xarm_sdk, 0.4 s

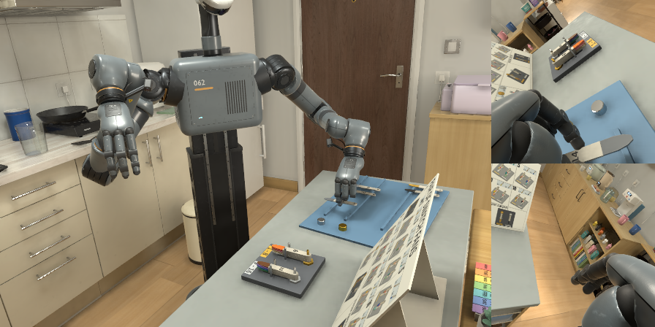R 479 -301 325, 0 0 -100, 100 0 0, 96, tips 17 -13 122, 29 106 123, 6 107 125, -18 107 121. L 382 302 61, 1 0 -100, -74 68 0, 3, tips 17 -33 124, 25 -61 125, 6 -43 73, -13 -40 65. Base. Camera 1334 -260 596, -91 24 -34, 28 96 -7
right.set_servo_cartesian([479.0, -301.0, 324.9, -179.9, -0.3, 90.0])
right.set_gripper_position(850)
right.move_thumb(16.9, -12.7, 121.9)
right.move_index(29.1, 106.0, 123.5)
right.move_middle(5.6, 107.0, 124.6)
right.move_ring(-18.0, 106.8, 121.1)
left.set_servo_cartesian([381.5, 301.7, 61.2, -179.7, 0.2, -132.6])
left.set_gripper_position(26)
left.move_thumb(16.5, -32.8, 123.6)
left.move_index(24.8, -60.9, 124.8)
left.move_middle(5.6, -43.4, 72.6)
left.move_ring(-13.2, -40.5, 64.7)
base.move(0.0, 0.0, 0.0)

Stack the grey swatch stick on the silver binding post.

right.set_servo_cartesian([479.9, -301.4, 324.4, -179.9, -0.3, 90.0])
right.move_thumb(16.8, -12.7, 121.9)
left.set_servo_cartesian([439.9, 228.8, 82.6, -179.0, -0.3, -129.8])
left.set_gripper_position(0)
left.move_thumb(17.4, -36.0, 123.0)
left.move_index(24.8, -56.5, 123.9)
left.move_middle(5.6, -43.4, 69.7)
left.move_ring(-13.2, -41.0, 62.3)
base.move(0.0, 0.2, 0.0)
